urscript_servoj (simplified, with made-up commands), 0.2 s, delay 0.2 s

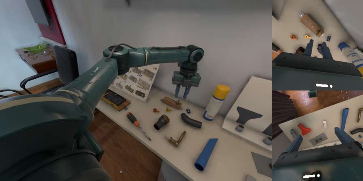R joints 110 43 -89 113 -71 97 -109, 389 -148 207, 0 0 -100, 0 100 0, 110. L joints 95 33 -95 68 95 -90 68, 576 226 97, -1 0 -100, 55 -83 -1, 29. Torso joints 256. Base. Head 45 35. Camera 92 62 455, 58 57 -58, 70 -71 0
right: servoj([1.9246, 0.7423, -1.5559, 1.9651, -1.2309, 1.6993, -1.8944])
right: rq_move(0)
left: servoj([1.6573, 0.5739, -1.6587, 1.1864, 1.6569, -1.5693, 1.1927])
left: rq_move(187)
set_torso([0.256])
set_base([0.000, 0.000, 0.0000])
set_head([0.7799, 0.6179])

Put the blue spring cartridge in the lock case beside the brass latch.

right: servoj([1.9314, 0.7401, -1.5507, 1.9583, -1.2224, 1.7074, -1.8958])
left: servoj([1.6193, 0.3905, -1.6916, 0.9930, 1.6653, -1.5139, 1.2552])
set_torso([0.251])
set_base([0.000, 0.000, 0.0004])
